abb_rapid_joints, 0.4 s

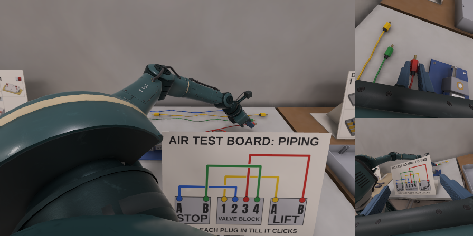R joints -1 50 31 111 -45 86 -44, 352 -298 335, 20 98 -10, 96 -21 -16, 110. L joints 78 48 -108 63 130 -18 138, 665 329 54, 66 -35 -67, -47 -89 1, 17. Torso joints 507. Base. Head 55 40. Camera 78 70 545, 43 63 -64, 82 -57 0
T_ROB_R: MoveAbsJ [-1.5,50.1,31.4,111.1,-44.7,86.3,-44.1], vmax, fine, tool0;
T_ROB_R: g_MoveTo 110.0;
T_ROB_L: MoveAbsJ [78.0,48.4,-108.0,62.6,130.3,-18.3,137.6], vmax, fine, tool0;
T_ROB_L: g_MoveTo 17.2;
Set_torso [507.0];
Set_base [0.0,0.0,0.0];
Set_head [55.5,39.9];

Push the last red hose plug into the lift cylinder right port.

T_ROB_R: MoveAbsJ [-1.2,50.4,31.4,111.1,-44.5,86.2,-43.8], vmax, fine, tool0;
T_ROB_L: MoveAbsJ [95.7,51.8,-119.5,71.1,126.7,-22.2,149.5], vmax, fine, tool0;
T_ROB_L: g_MoveTo 0.2;
Set_torso [504.9];
Set_base [0.1,0.0,0.0];
Set_head [55.4,39.9];
